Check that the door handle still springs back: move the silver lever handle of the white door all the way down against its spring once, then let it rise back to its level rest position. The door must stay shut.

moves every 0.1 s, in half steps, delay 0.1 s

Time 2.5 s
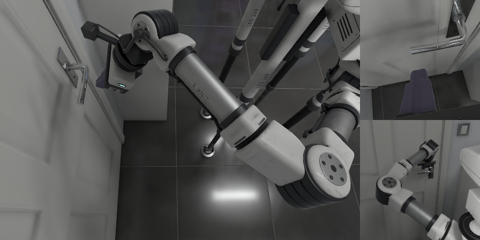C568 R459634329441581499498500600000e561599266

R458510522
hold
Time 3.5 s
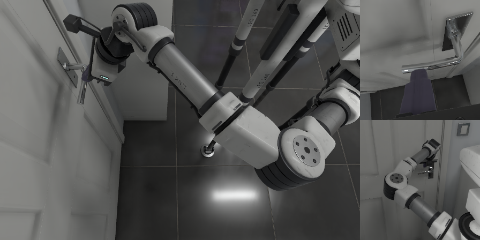C568 R451635333441581499498500600000e553601274

hold
hold
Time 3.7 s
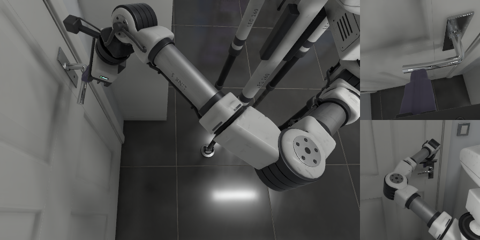C568 R452635333441581499498500600000e553601274

R485520492500500497500
R473540484500500494500
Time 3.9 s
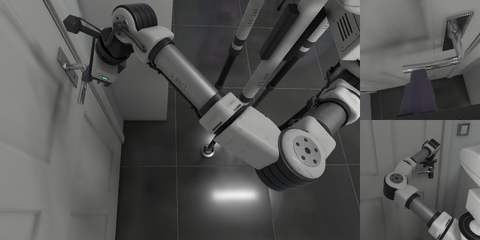C568 R451635333441581499498500600000e553601274

R471558483499500490500
R482560489499500490500
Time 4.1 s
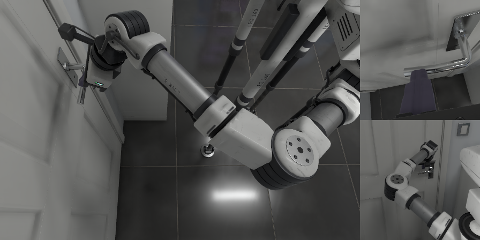C568 R447642330444583499498500600000e551604275

R492556494500498494500
R498548494
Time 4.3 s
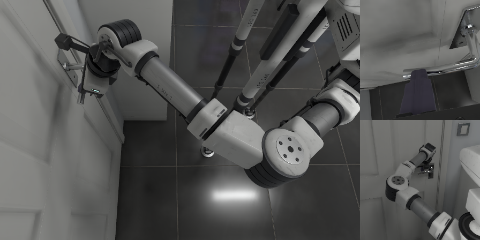C568 R446647330446584498498500600000e550606275

R500544497500500500500
R501544499
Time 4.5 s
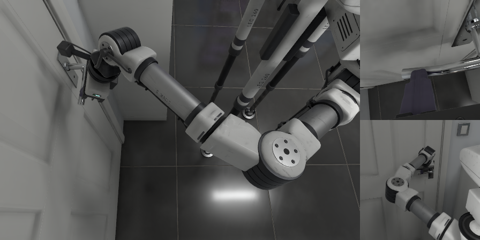C568 R446652329446584498497500600000e549609275

R501546504
R499546508
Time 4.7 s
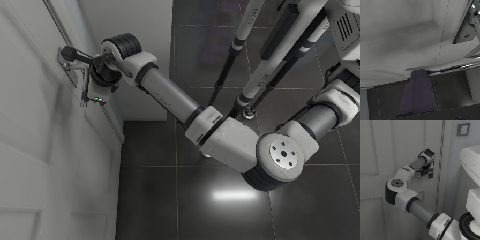C568 R447656330446584498497500600000e549611274

R499544511
R498540513
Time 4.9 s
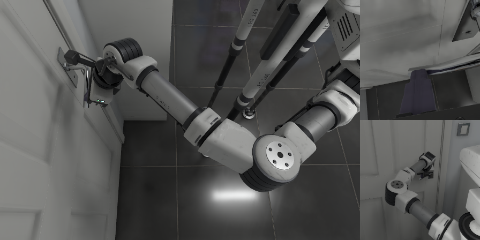C568 R447660331446584498497500600000e548613275

R498532513
R498524513
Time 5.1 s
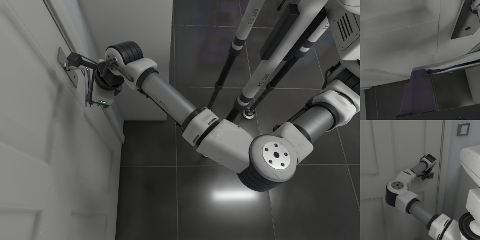C568 R446663332446584498497500600000e548614275

R499516508
hold
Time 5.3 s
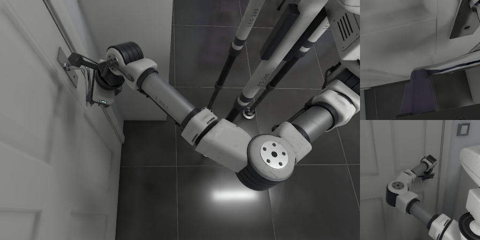C568 R446664332445584498497500600000e548614275

R500514506
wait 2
R501502499
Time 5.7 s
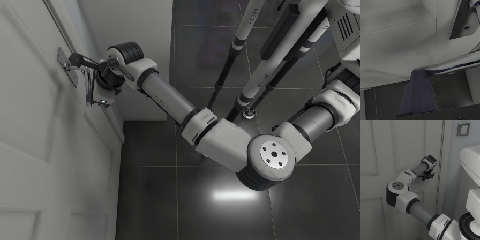C568 R446664332445583498497500600000e548614275

R501488492
R501472486
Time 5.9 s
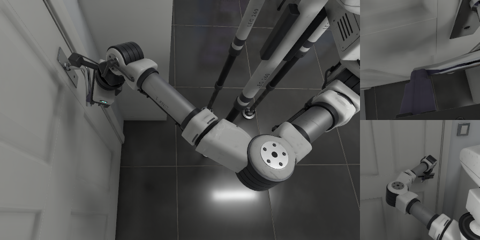C568 R446663332446584498497500600000e548614275

R500458484
R499452490
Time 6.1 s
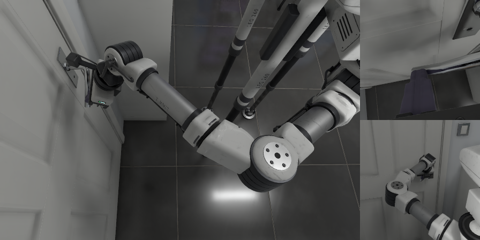C568 R447659330446584498497500600000e549612274

R497450497
R498450504
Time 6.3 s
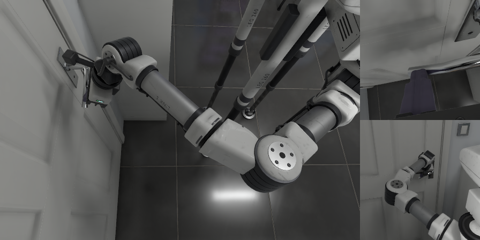C568 R447656329446584498497501600000e549611274

R498448507501500501540
R501448507501500504540
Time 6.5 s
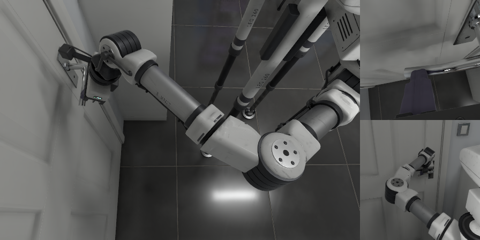C568 R447651329446584498497501600000e549609275

R504444504501500507540
R520434501501500510540
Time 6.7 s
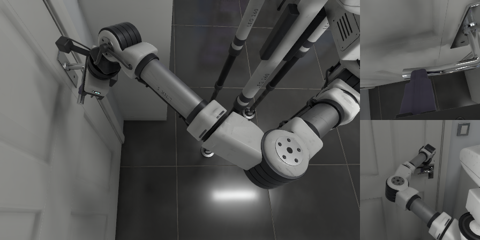C568 R447645330445583498497500600000e550606275

R538424501501500513540
R555426502499500514540
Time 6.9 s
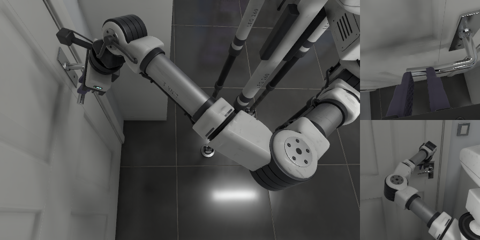C568 R449639330442581498497500600026e552603274

R564436502499500514540
R558454502499500511540
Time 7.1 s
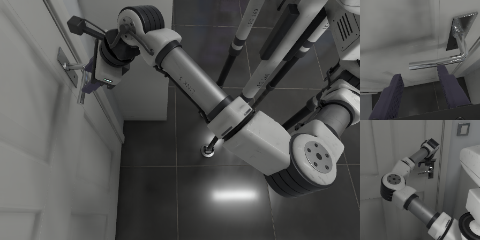C568 R455631330438578498497500600055e556599271

R544468501499500508540
R524486500500500503533
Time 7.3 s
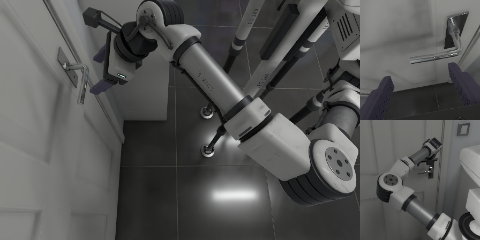C568 R462626330434575498497500600091e562595267

hold
R500500500
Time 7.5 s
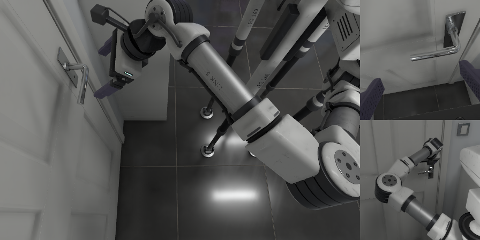C568 R463626330434575498497500600110e563595266

hold
hold
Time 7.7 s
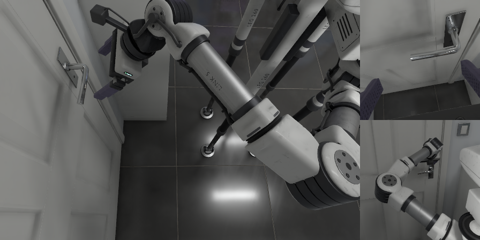C568 R463626330434575498497500600110e563595266

hold
hold
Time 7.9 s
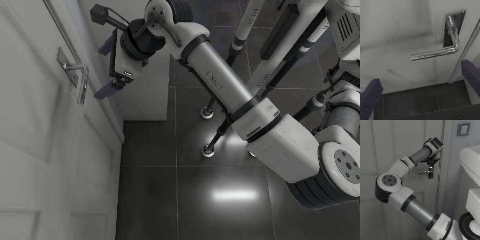C568 R463626330434575498497500600110e563595266

hold
R499500501
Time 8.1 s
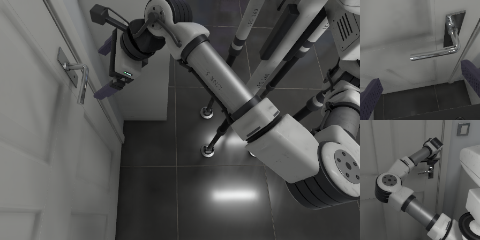C568 R463626330434575498497500600110e563595266

hold
hold
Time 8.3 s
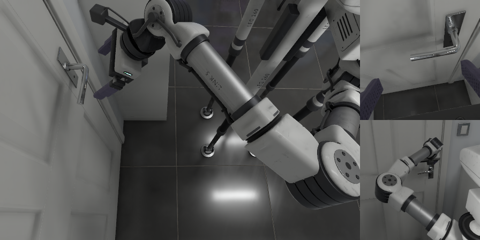C568 R463626330434575498497500600110e563595266

hold
hold
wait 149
done
